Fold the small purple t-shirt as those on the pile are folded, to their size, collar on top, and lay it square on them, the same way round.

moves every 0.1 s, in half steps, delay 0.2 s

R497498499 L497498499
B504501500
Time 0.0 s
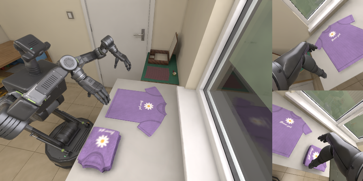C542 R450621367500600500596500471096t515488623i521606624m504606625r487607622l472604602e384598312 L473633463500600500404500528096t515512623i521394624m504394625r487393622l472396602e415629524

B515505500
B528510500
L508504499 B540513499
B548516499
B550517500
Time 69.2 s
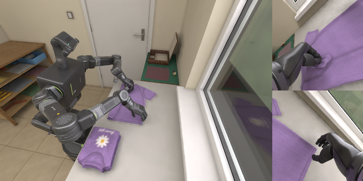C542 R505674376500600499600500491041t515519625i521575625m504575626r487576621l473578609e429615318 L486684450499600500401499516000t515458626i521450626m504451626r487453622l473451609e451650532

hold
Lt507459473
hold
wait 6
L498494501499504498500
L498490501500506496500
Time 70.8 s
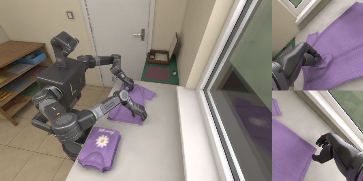C542 R505674376500600499600500491041t515519625i521575625m504575626r487576621l473578609e429615317 L487680450504600499403504525000t513452623i522451625m505452626r487453622l473451609e449648534

L498482501496514491500t502504501i499499500m499498499r500496500l500498500
L499484503496514491500l500496500
L501486502496516491500t501504501m500498500
L501486502496516491500t503479491i498513494m501505497
L498488501496514491500t504475488i498516493m501507497e482488519
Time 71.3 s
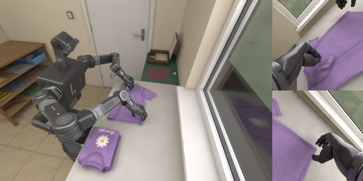C542 R505674376500600500600500491041t515519625i521575625m504575626r487576621l473578609e429615317 L487676450512599495409513538000t514456624i521448626m504450625r487450622l473448609e445647539

L498490501497514493500t503481491i499512495m500505497
L500492500497512493500t503490495i501508497m500503498
L500496500496508495500t502498498i503504498m500501499
L500496500497506497500t501501499i501502499m499500500
hold
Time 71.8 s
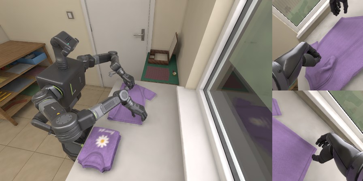C542 R505674376500600499600500491041t515519625i521575625m504575626r487576621l473578609e429615318 L488674450518598490415520548000t514455623i521448626m504449625r487449622l473447609e441645543

hold
Li500502500
Lm501500500
Lt501499500
L505494498502498499500t501506501i501495501m500494501r500494501l499494501
L516490497503496501500t500519502i502483502m499485502r500485501l498483501
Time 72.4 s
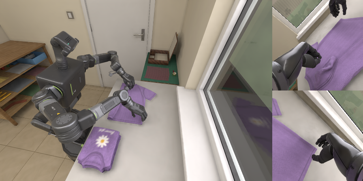C542 R505674376500600499600500491041t515519625i521575625m504575626r487576621l473578609e429615318 L488674450518598489415521549000t514456623i522448626m503449625r487449622l473447609e440645544

R499498498502502499500 L531486495502494504500t500526501i501476500m499480501r500480500l499480500
L541484495502492505500t500522500i499480500m501480499r500480499
R498500501 L550484493505492507500i498489499r500488499l501491499
R498500501501502502500 L556484493505490507500t501504500i499496499r500494499l501494499
R498502501 L558486492502490505500i499499499r500498500
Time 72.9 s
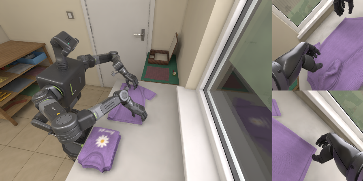C542 R505674376501600500600499490041t515519625i521575625m504575626r487576621l473578609e429615317 L496672450515599492412517545040t514482624i522425627m503427626r487427622l471427610e446644538

R500500500500502500500 L559488494502490505500
R500502500 L557492495504492505500i500500499
R497502499500504500500 L559494494504494505500t500499500i500501499
R497502499 L559498494502494505500e526490465
R498502501500502500500 L559500494502494505500
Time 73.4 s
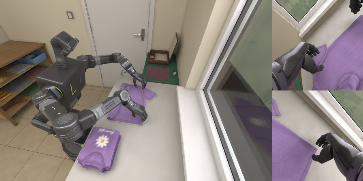C542 R505675376500600500599500489041t515519625i521575625m504575626r487576621l473578609e430616318 L512669448510599496408510538045t515484624i521423625m504423625r487423622l472422609e454644529

R500504500500502500500 L557504495502494504500
R499506498500504500500 L554512494502494504500
R497504499 L557516495502494504500
R498504501500504500500 L557518495502496504500
R498506501 L550518495502496504500
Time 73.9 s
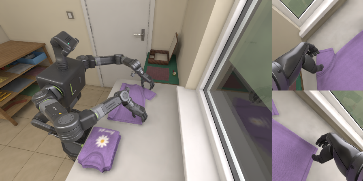C542 R506676376500600501599500485041t515519625i521575625m504575626r487576621l473578609e431616319 L528672447504600499406504533044t515483624i521424625m504423625r487423622l472422609e460643519

R498506501500502500500 L542518497
R497502499499502498500 L531514497503498501500
R497500499 L519510498
R497498499500502500500 L508504499
R498498501 L502500499
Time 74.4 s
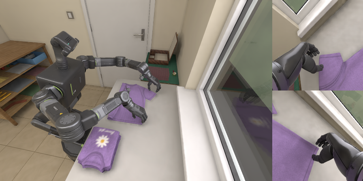C542 R506678376500600500599500483041t515519625i521575625m504575626r487576621l473578609e431617319 L539677446500600501405500531044t515483624i521424625m504423625r487423622l472422609e464643511

hold
hold
L488494503
L478490505
L468484507498500501500
